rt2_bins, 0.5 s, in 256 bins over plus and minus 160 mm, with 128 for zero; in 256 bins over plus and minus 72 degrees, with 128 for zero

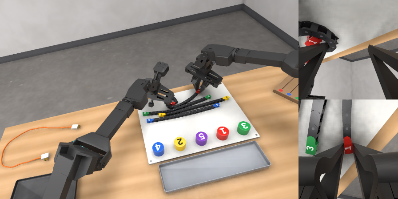R 553 -171 13, 10 6 -99, 86 50 11, 13. L 575 -10 20, 39 -42 -82, 77 64 4, 66. Camera 1 141 635, 68 -11 -72, -29 -95 -13

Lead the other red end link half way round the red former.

0 128 128 128 128 128 128 220 129 130 129 129 128 129 0
